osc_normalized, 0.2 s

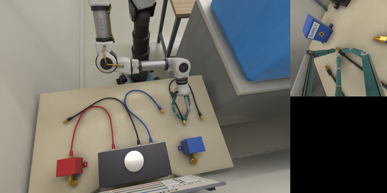R 623 -20 893, 69 -13 -71, -70 12 -71, 26, tips 0 -19 199, 17 10 199, -17 10 199. Base. Camera 731 -354 1716, -35 21 -91, 42 90 5

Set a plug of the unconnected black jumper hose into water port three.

[0.027, -0.009, -0.066, 0.000, 0.000, 0.000, 0.70, 0.000, 0.000, 0.000, 0.000, 0.000, 0.000, 0.000, 0.000, 0.000, 0.000, 0.000, 0.000]
